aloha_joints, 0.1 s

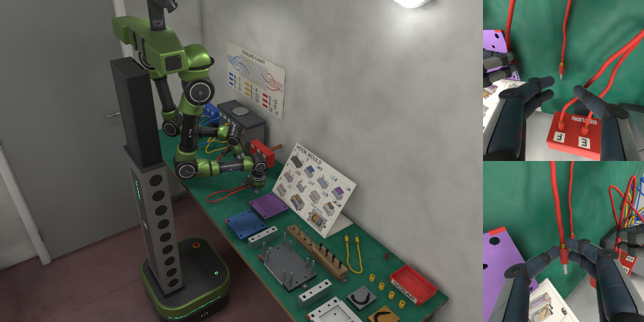R joints 18 -18 107 3 -85 -100, 353 -207 906, 14 66 -74, 7 74 67, 8, tips 0 -13 143, 12 11 145, -12 13 146. L joints -54 3 96 -31 -113 -45, 373 -78 955, 21 -19 -96, 10 98 -17, 28, tips 0 23 145, 12 -22 146, -12 -22 147. Torso joints 792. Base. Camera -521 -1490 2150, 44 69 -57, 84 -54 -1
[-0.938, 0.058, 1.680, -0.533, -1.976, -0.789, 0.22, 0.000, 0.023, 0.145, 0.012, -0.022, 0.146, -0.012, -0.022, 0.147, 0.313, -0.321, 1.862, 0.046, -1.492, -1.737, 0.06, 0.000, -0.013, 0.143, 0.012, 0.011, 0.145, -0.012, 0.013, 0.146, 0.792, 0.000, 0.000, 0.000]

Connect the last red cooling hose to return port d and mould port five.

[-0.995, 0.237, 1.326, -0.510, -1.974, -0.738, 0.22, 0.000, 0.024, 0.145, 0.012, -0.022, 0.147, -0.012, -0.023, 0.146, 0.394, -0.328, 1.851, 0.107, -1.488, -1.823, 0.00, 0.000, 0.005, 0.134, 0.012, -0.004, 0.139, -0.012, -0.003, 0.139, 0.792, 0.000, 0.000, 0.000]
